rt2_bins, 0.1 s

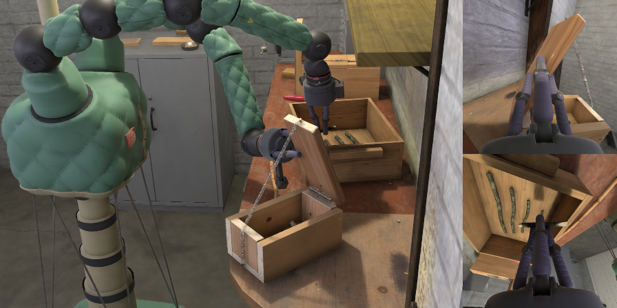R 709 31 137, 8 15 -99, -45 -88 -17, 14. L 685 -259 214, 58 -75 31, -75 -35 56, 30. Camera 792 -1398 762, -21 87 -44, 98 21 -5

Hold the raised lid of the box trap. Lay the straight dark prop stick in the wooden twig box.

0 129 130 113 128 128 129 255 128 128 128 128 128 128 254
